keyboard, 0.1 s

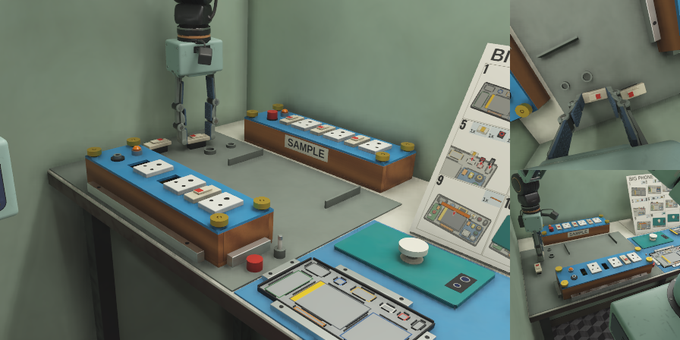R -112 361 1072, 0 100 0, -82 0 -57, 51. Base. Camera 1200, 1 38 92, 100 -2 0

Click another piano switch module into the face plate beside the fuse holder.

> r10 s3 x7
